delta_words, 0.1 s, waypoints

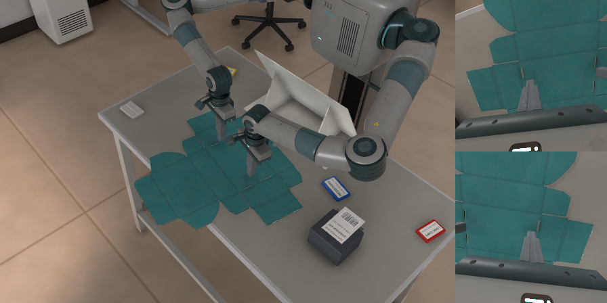R -16 1238 1178, 2 100 -4, -51 5 86, 0. L 86 1238 1017, -2 100 4, -51 -5 86, 0. Base. Camera 1285, 0 75 67, 100 -1 0

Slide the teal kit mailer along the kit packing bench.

R right 4 down 2 tipaway 0 L left 2 down 2 away 1 tipaway 0 B501500500
